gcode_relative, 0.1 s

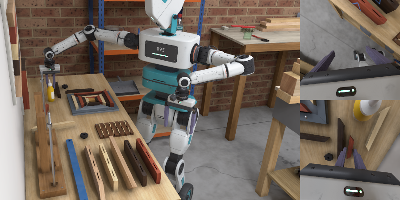R 218 -780 46, -12 -13 -98, 73 -68 0, 29. L 400 249 138, 0 0 -100, 0 -100 0, 128. Base. Camera 1782 768 957, -81 -41 -42, -47 88 6

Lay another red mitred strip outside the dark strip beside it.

T1 G91 G1 X-0.4 Y-0.3 Z-5.8
